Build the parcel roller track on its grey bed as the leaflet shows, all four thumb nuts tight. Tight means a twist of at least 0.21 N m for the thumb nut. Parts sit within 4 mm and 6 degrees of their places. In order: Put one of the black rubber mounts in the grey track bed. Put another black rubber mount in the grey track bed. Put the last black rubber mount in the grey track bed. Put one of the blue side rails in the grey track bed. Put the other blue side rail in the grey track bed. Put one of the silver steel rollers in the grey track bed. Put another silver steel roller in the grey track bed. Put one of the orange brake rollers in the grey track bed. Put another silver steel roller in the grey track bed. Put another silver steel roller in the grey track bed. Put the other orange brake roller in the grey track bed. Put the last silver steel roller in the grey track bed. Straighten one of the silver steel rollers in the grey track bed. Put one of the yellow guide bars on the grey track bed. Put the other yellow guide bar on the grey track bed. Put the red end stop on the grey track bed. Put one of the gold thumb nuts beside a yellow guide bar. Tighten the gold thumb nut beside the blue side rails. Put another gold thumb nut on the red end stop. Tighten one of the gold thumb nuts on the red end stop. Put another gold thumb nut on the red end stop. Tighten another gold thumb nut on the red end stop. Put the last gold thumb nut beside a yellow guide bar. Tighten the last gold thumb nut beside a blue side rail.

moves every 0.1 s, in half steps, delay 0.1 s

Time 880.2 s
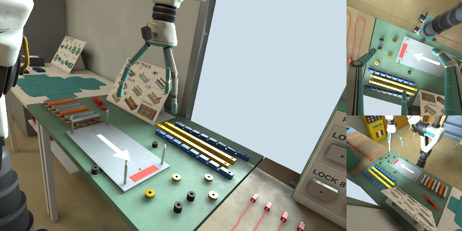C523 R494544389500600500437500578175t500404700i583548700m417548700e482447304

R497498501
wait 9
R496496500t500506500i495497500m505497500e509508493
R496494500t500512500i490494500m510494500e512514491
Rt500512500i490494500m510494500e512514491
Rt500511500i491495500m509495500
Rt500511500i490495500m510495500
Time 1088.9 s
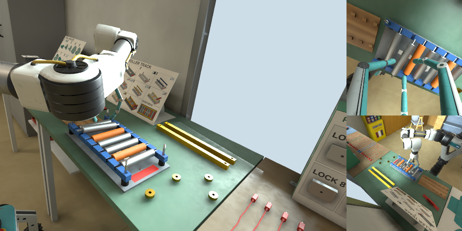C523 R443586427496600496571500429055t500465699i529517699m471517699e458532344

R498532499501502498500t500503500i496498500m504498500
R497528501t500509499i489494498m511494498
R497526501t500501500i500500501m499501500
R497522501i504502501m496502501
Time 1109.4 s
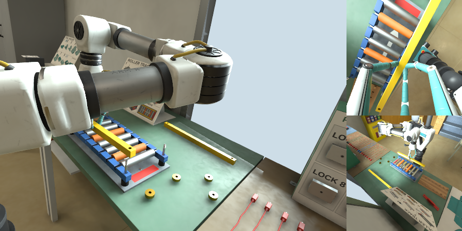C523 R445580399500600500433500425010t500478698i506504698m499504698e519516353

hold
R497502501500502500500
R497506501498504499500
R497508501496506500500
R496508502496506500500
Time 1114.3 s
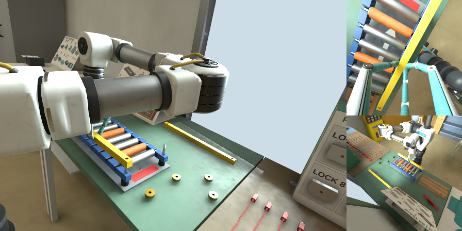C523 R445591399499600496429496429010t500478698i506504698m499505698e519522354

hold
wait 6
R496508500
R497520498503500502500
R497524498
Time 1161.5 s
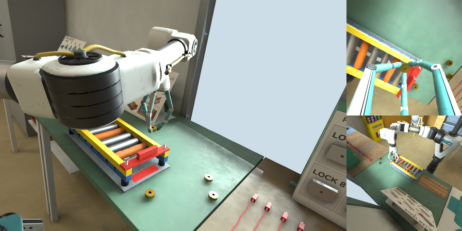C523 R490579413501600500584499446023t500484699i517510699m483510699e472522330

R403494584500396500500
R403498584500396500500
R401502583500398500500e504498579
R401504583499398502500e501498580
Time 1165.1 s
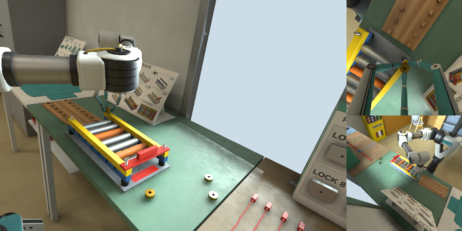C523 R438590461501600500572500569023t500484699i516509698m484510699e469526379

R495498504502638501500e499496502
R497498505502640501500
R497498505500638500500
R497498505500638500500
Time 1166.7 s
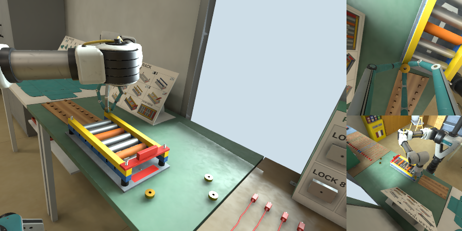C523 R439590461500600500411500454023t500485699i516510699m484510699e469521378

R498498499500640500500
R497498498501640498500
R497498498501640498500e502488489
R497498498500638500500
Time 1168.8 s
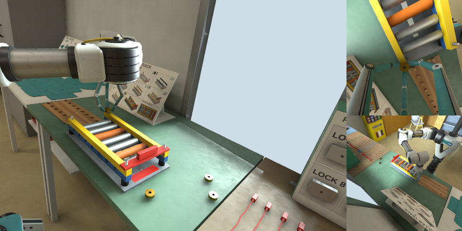C523 R439590462500600500401500488031t500479699i519511699m481512699e469520378

R497498498498358499500t500498500i501501500
R497498501498358499500t500499500
R497498501500358500500t500499500i501501500
R497498501500360500500
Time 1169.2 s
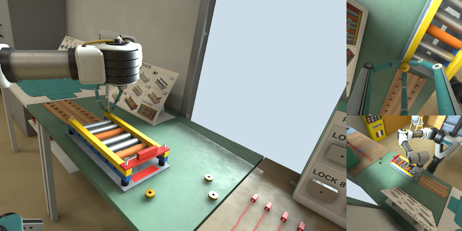C523 R438590461500600500446500416034t500477699i520512699m480512699e469522379

R498498499500360500500
R497498501500358500500
R497498501500358500500e501504498
R497498501500358500500
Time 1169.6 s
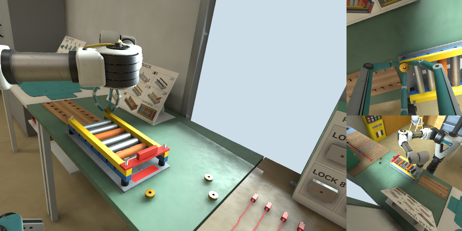C523 R439590461500600500539500408034t500477699i520512699m480512699e469524379

R497498501500360500500
R496498500500358500500
R497498501500358500500
R498498499500358500500
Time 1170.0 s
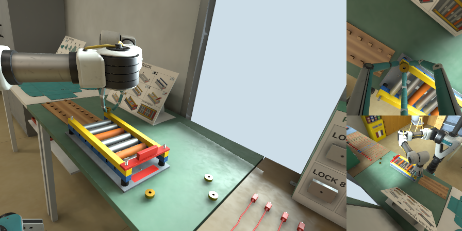C523 R438590461500600500592500461034t500477699i520512699m480512699e469525379

R498498499500360500500
R497498501500360500500
R497498501500358500500e501502498
R496498500500358500500
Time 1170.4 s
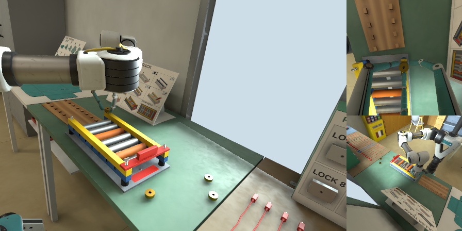C523 R439590461500600500589500545034t500477699i520512699m480512699e469526379

R496498500500358500500
R497498501500358500500
R497498501498366499500t500502500i499499500m502499500
R497500501498408499500t500504500i497498500m503498500
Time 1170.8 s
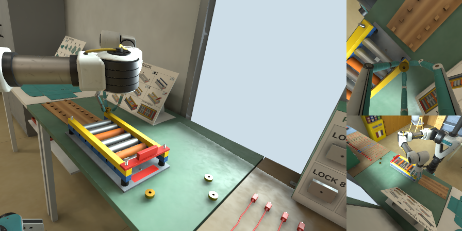C523 R438590461500600500523500597033t500477699i520512699m480512699e469527379

R497500501500454500500m503498500
R497502501t500499500i497498500m503498500
R498502499501506498500t500499500i497498500m503498500
R497500501501548498500i497498500m503498500
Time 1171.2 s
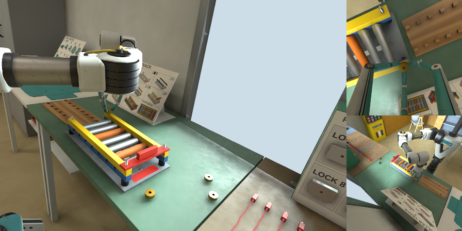C523 R438590461500600500504500600028t500478699i517509699m483509699e469527379

R497498501500594500500t500501500i499500500m501500500
R498498499500628500500t500507498i492496497m508496497e500494496
R498500499500638500500t500512496i485493494m514491494
R496498500500642500500t500516495i480489492m519487492
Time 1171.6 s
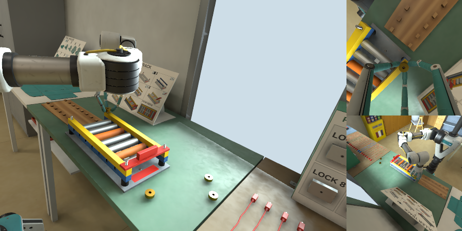C523 R439590461500600500565500576024t500480698i515508699m486511699e469526379

R496498500500642500500m517486493
R496498500500642500500t500514496
R496498500501642498500i482489493
R496498500501642498500e501494498
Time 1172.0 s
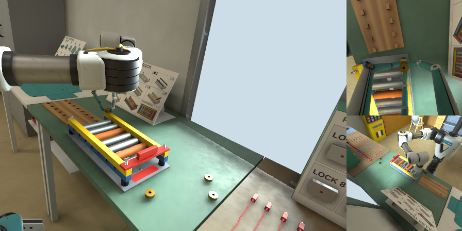C523 R439591461500600500600500498022t500481698i514509698m486511699e469526379

R495498501501642498500
R496498502502642501500
R496496502502642501500
R496498502502642501500t500513496m518485492
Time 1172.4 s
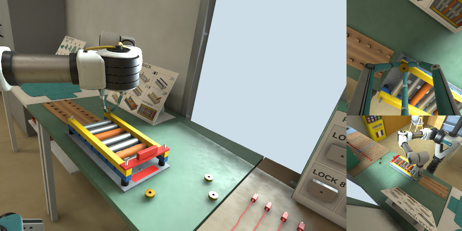C523 R439591461500600500563500422022t500481698i514509698m486511699e469525378

R496498502500642500500e500490496
R496498502501642498500
R496498502501642498500
R496498502501642498500
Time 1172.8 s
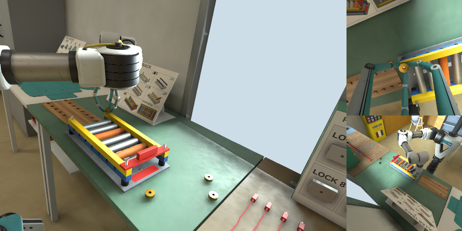C523 R438591461500600500480500402022t500481698i514509698m486511699e469523378

R498498503500642500500
R498498503500642500500m517484492
R498498503500642500500
R498498503501642498500e500488496
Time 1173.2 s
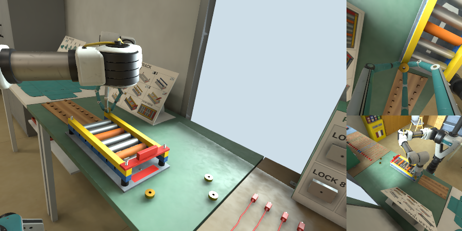C523 R438591461500600500412500452022t500481698i515509698m487511698e469523378

R499498502501642498500
R499498502501642498500
R501498503500642500500
R499498502500642500500
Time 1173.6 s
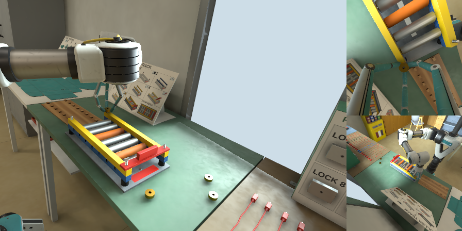C523 R438591461500600500407500537022t500481698i515509698m487510698e469521378

R500498500500634500500
R500498500501594498500m515484493
hold
hold
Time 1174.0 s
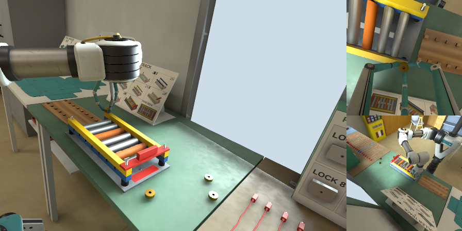C523 R438591461500600500446500584022t500481698i515508698m486510698e469520378

R500498500500502500500
hold
Rt500510497i486492495m512488495
R498496499t500503499i495497499m504496499
R498494499t500499500i501500500m499500500
Rt500499500i501501500m499500500
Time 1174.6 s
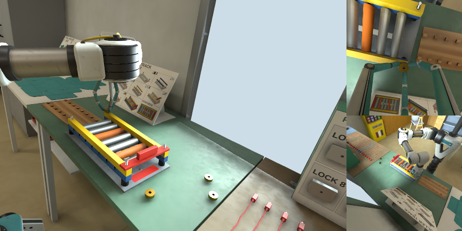C523 R438591461500600500447500585025t500480698i516509699m486511699e469519378

R498494499500492500500t500498500i501501500m498500500
R498494499500452500500
R497496501500404500500i500500499m499500499
R497498501500372500500t500501500e501504498
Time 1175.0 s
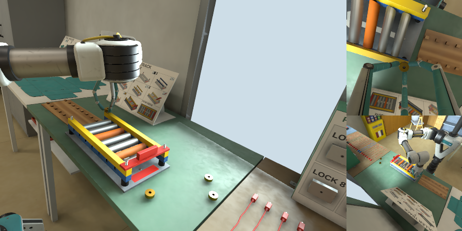C523 R438590461500600500427500568029t500478698i517511699m484511699e469520378

R497498501498362499500
R497498501498360499500i500499500
R497498501500358500500i500498500
R497498501500358500500
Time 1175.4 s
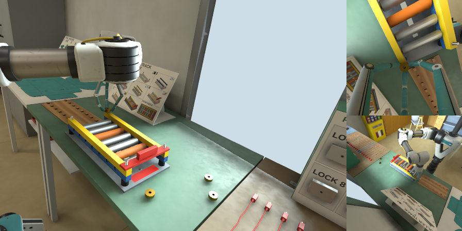C523 R438590461500600499401500489029t500479698i518511699m483511698e469521378

R497498501500358500500
R496498500501358498500
R497498501500358500500
R498498499500358500500i498498499
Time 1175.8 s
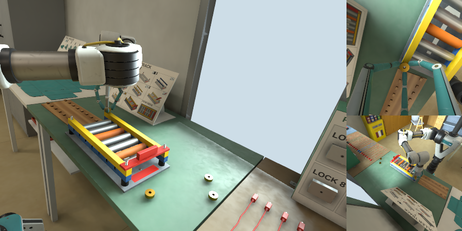C523 R438590461500600500445500417029t500479698i518510699m483511698e469523378

R497498501500358500500i498499500
R497498501500358500500i499500500m501500500
R497498501500358500500e501502498
R497498501500358500500
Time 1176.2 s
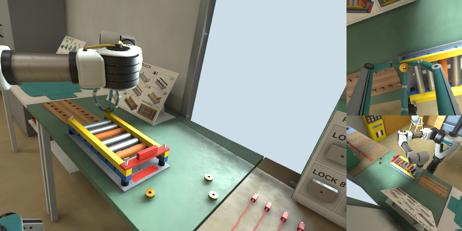C523 R438590461500600500529500404028t500479698i517510699m483511698e469525379

R497498501501358498500
R497498501500358500500m502500500
R497498501500358500500
R497498501500358500500
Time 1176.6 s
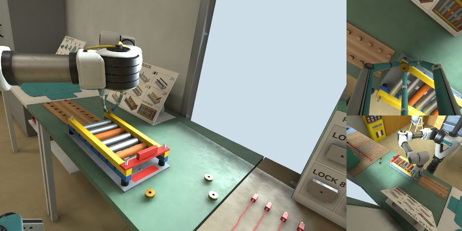C523 R438590461500600500592500461028t500479698i517510699m482512699e469525379

R497498501500358500500
R497498501498358499500
R496498500498358499500
R497498501500358500500e500502500
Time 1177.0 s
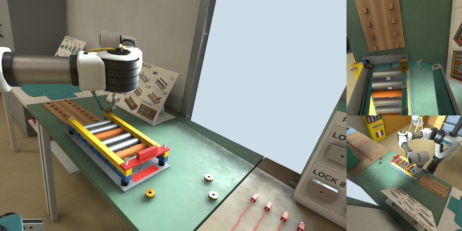C523 R438590461500600500589500546028t500479698i517510699m483512699e469527379

R497498501500358500500
R498498499500360500500
R496498500500366500500t500498501i500500501m500498501
R497500501500406500500t500498501i498499501m498499501
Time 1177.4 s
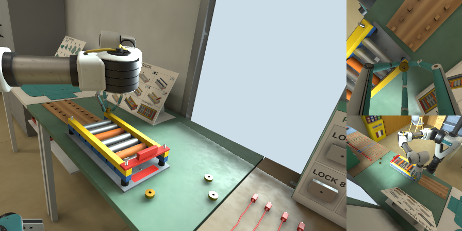C523 R438590461500600500523500597028t500478699i517510699m483511699e469527379

R497502501i497499501
Ri496498500
R498500499498506499500t500504499i495497498m506496498
R498500499498548499500t500511497i488492495m514492495
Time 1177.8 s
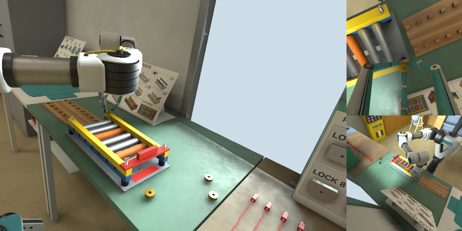C523 R438590462500600500504500600028t500477699i516510700m483510699e469528379

R498500499500594500500t500516495i481488492m520488492
R498498499501628498500t500514495i480489491m519488492
R497498498501640498500t500511496i483491493m515489494e501492494
R496498500500642500500t500511497i481491493m515488494
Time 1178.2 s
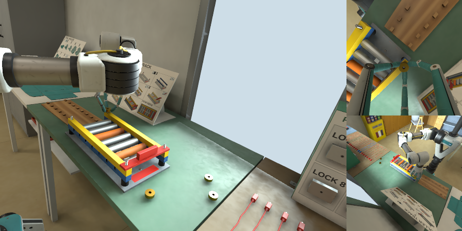C523 R439591461501600500565500576023t500481698i515508699m486510698e469527379

R496498500500642500500t500513496i480490492m517487493
R496498500502642501500
R496498500500642500500m518486492
R496498500500642500500
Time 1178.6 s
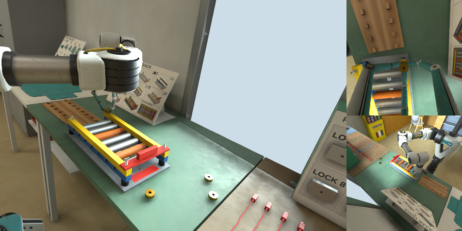C523 R439591461500600500600500499022t500481698i514509699m486510698e469526379

R495498501500642500500
R495498501501642498500e501490494
R495498501501640498500
R496498502501640498500
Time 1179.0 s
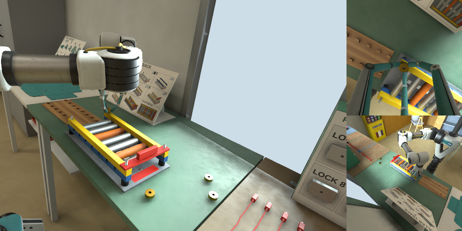C523 R439591461500600500563499422022t500481698i514509699m486509698e469525379

R496498502502642501500
R496498502503642499500
R496498502501642498500
R497498505501642498500
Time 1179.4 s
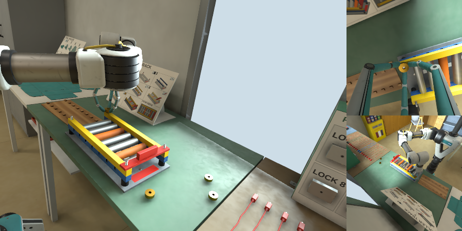C523 R438591461500600500481500402022t500481698i514509699m486509698e469524378

R497498505500642500500
R498498503502642501500e501490494
R498498503501642498500
R498498503501642498500
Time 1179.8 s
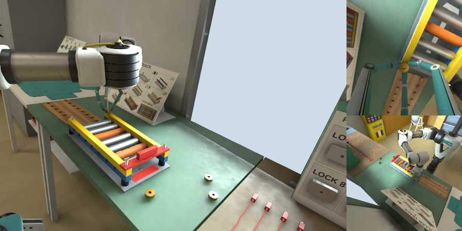C523 R438591461500600500413500452022t500481698i514509699m486510698e469523378

R500498504501642498500
R501498503503642499500i479490492m517485492
R501498503500642500500
R499498502500642500500
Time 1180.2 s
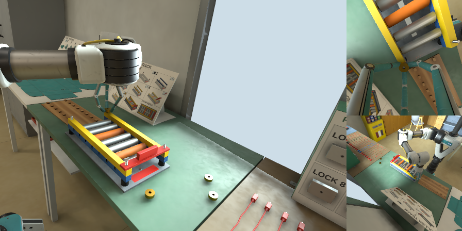C523 R438591461500600500407500536022t500481698i514509699m486509698e469521378

R499498502500634500500
R500498500501594498500
R500498500501548498500
hold
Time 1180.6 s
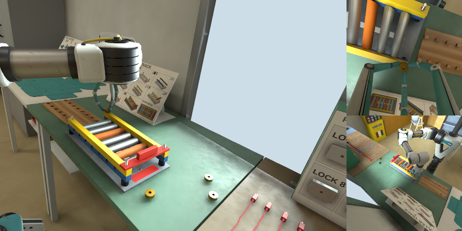C523 R438591461500600500445500584022t500481698i514509699m486509698e469521378

hold
R500498500500500500500
Rt500509498i485492495m513489495
R500496500t500503499i495497498m505496498
Rt500499500i501500500m499500500
R500494500t500499500i501501500m499501500
R498494499500492500500t500498500i501501500m498501500
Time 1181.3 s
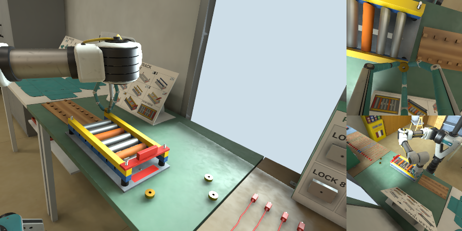C523 R438591461500600500447500585026t500479698i516510699m485510699e469521378

R498494499500450500500m499500500
R497496501500404500500t500499500e501502498
R497498501498372499500t500502500i499499499
R497498501498362499500
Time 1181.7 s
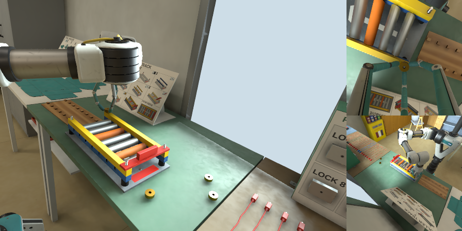C523 R439590461500600500420500560029t500478698i517512699m483510699e469521378

R496498500500360500500
R496498500500358500500
R498498499500358500500i498498500
R497498501500358500500i498498500
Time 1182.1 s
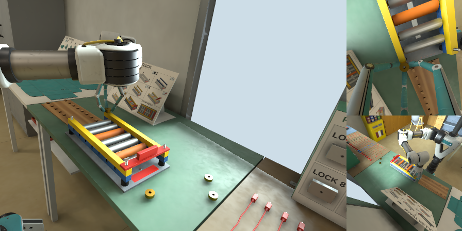C523 R438590461500600500402500478028t500480698i517511699m483510699e469523378

R497498501500358500500i499499500
R497498501500358500500
R497498501501358498500i499497499e501502498
R497498501501358498500
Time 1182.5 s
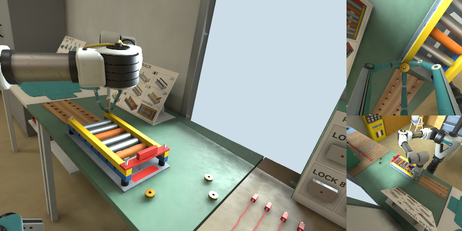C523 R438590461500600500455500411028t500480698i517511699m482510699e469524379

R497498501500358500500
R497498501500358500500m502500499
R497498501498358499500
R497498501500358500500
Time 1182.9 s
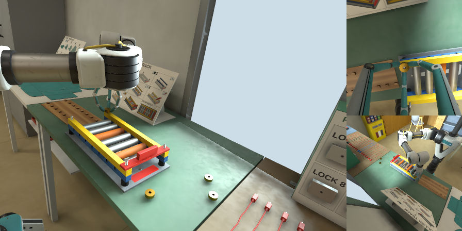C523 R438590461500600500540500408028t500480698i517510699m482510699e469525379

R497498501500358500500
R497498501500358500500m502499500
R497498501500360500500i499500500e500504500
R497498501500360500500m504500499
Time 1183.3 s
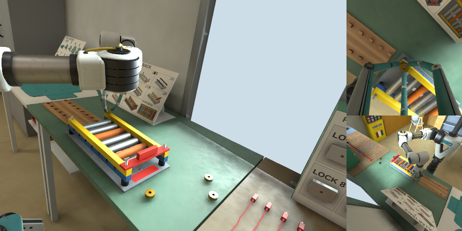C523 R439590461500600500596500472027t500480698i516510698m482510699e469526379

R496498500500358500500m503499499
R496498500500358500500i500500501
R497498501500358500500t500501499i501500500
R497498501498358499500
